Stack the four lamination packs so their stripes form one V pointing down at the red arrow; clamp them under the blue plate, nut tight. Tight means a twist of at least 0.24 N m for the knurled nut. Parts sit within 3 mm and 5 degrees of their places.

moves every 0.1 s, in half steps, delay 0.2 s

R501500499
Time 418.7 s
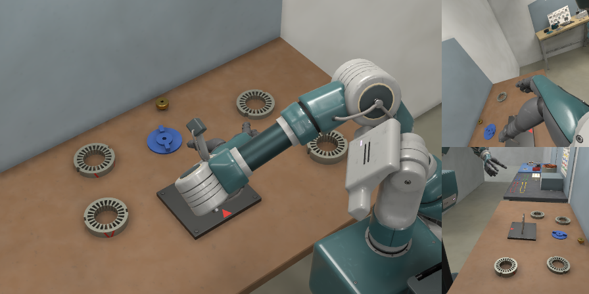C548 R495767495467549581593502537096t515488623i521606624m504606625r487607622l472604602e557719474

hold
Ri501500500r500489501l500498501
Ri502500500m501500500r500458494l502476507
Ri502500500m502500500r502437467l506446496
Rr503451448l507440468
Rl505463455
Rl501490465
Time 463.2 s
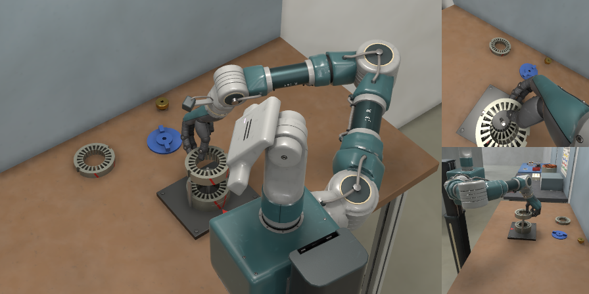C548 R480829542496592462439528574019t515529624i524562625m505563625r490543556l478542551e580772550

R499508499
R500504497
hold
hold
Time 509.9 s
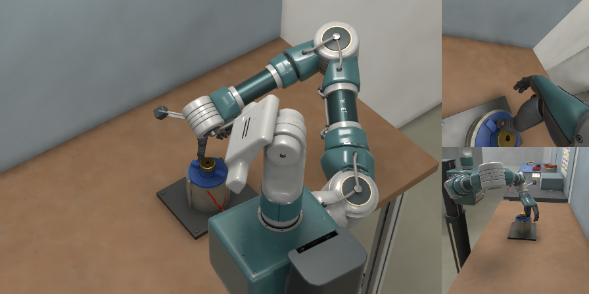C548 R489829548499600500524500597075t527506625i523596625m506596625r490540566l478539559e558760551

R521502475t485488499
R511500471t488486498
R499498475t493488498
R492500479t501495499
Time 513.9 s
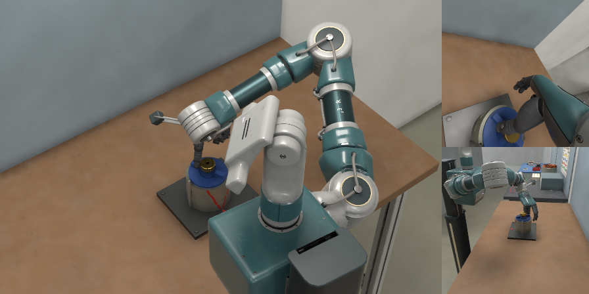C548 R486829545500600500524501597080t526501625i523596625m506596625r490540566l478539559e553760550

R476494488500496500500t493500500i500499500m500499500e477492495
R484496476500484500500t491498500
R499498466500468500500t493498499i500498500m500497500
R509498467501452501500t496500499m500498500
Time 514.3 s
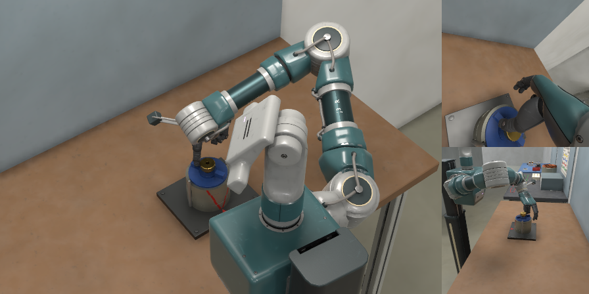C548 R484829544500600500523500597075t522506625i523595625m506595625r490540566l478539559e551759550

R509498476500442500500t497507500i500497501m500497501r500500498l501500499
R507500484500436500500t498513500i500495501m500495500r500500497l501500497
R507500487500434500500
R507502487500434500500t498514499i500495500m500495499r500500497l501500497
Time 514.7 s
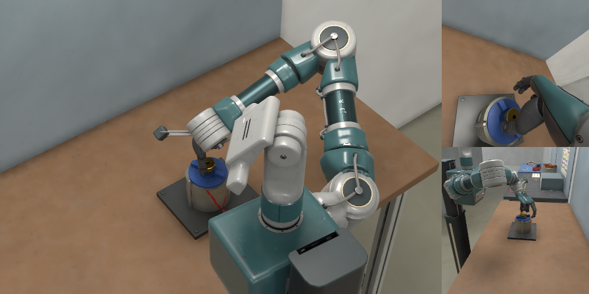C548 R484829538500600500493500600074t518504624i523593626m506593625r490540565l479539559e557759550

R507500490501434501500t496509500i500498500m500499500r500500497e578514494
R504500490501436501500t497509499i500498500m500498500l500500498
R504500490501440501500t497504500i500501500m500501501r500501497l500500498
R504500490500454500500t499506500i500499500m500499500l500500498
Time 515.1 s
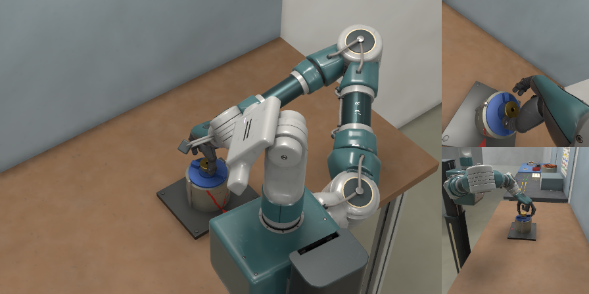C548 R486829535500600500449500586059t518513625i523587626m506587625r490540561l479539556e571761550

R501498493500468500500t500505500m500499500r500501497l500501498
R500498494500484500500t500511498i500490499m500490499l500501498
R498500496t499491500i500496499m500496500r500499505l500499504
Rt499488500r500499506
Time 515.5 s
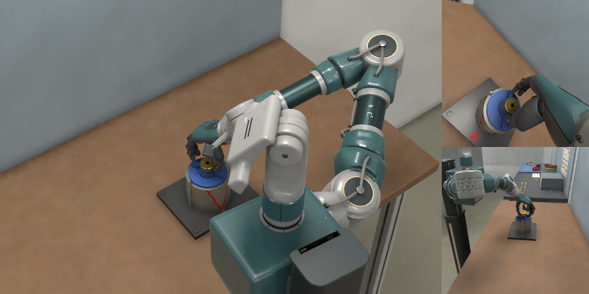C548 R487829534500600500424500564053t516519625i523587626m506587625r490541558l479540553e581764548

Rt499486500
Rt500503500i500497500m500497500r500501504l500500504
Rt500505500i500495500m500495500
Rt500506500i500495500r500500502
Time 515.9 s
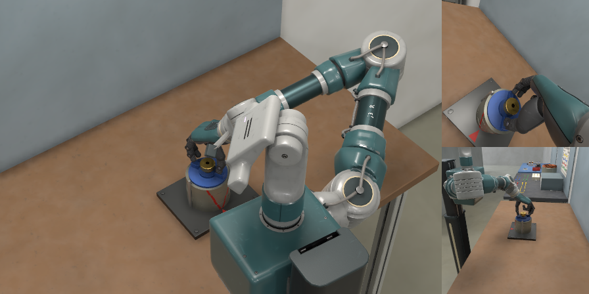C548 R486829534500600500422500563058t515510624i523582625m506582625r490540563l478539557e581764548

Rt500505500i500495500m500495500
Ri500495500m500495500
Rt500504500i500495500m500495500
Rt500504500i500495500m501496500
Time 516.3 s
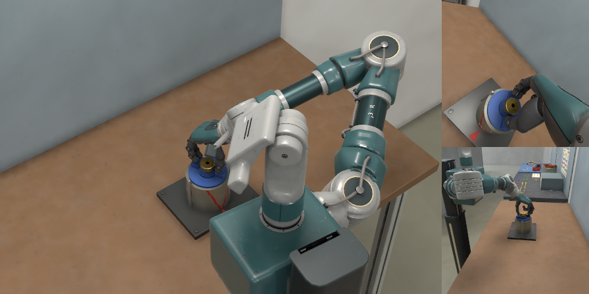C548 R486829534500600500422500563046t515516624i523577625m506577625r490540566l478539560e582764548

Rt500504500i500495500m501496500
Rt500505500i500495500m500496500
Rt500499500i500495500m500495500
Ri500495500m500495500
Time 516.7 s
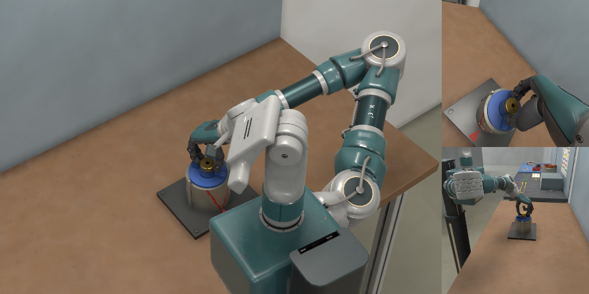C548 R486829534500600500422500563036t515520625i523570625m507571625r490540566l478539560e582764548

Ri501500500m500495500
Rm500495500
Rt500503500i500498500m500499500
Rt501517497i499491498m499494497r500500499l501500498
